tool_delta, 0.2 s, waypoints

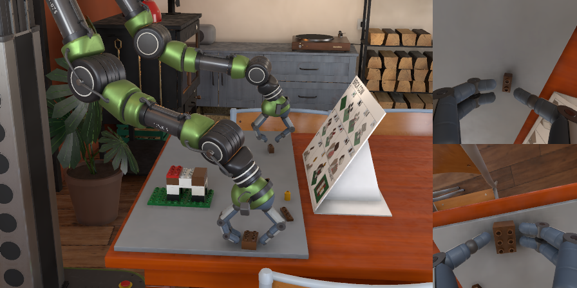R 72 589 1055, -4 100 1, -98 -4 18, 42, tips 0 -30 130, 12 29 131, -12 29 131. L 173 563 1660, -12 99 -2, 99 12 10, 25, tips 0 22 130, 12 -21 131, -12 -21 131. Base. Camera 610, 0 33 95, 100 0 0

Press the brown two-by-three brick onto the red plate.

R500500501500500500490t500505500i500496500m500496500 L500500500500500500501t500500500i500500500m500500500 B500500500
